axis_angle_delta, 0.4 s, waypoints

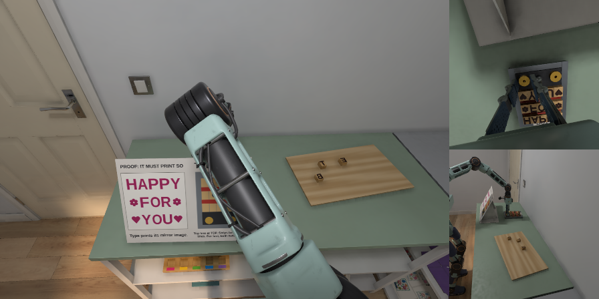R 612 131 854, 0 1 -100, -7 100 1, 32. Base. Camera 1 133 1566, 71 -2 -71, -3 -100 0

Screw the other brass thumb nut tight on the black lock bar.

position: -0.1 0.0 0.3; rotation: -0.11 0.00 0.99 4.3; gripper: 3.2
base: 0.0 0.0 0.0
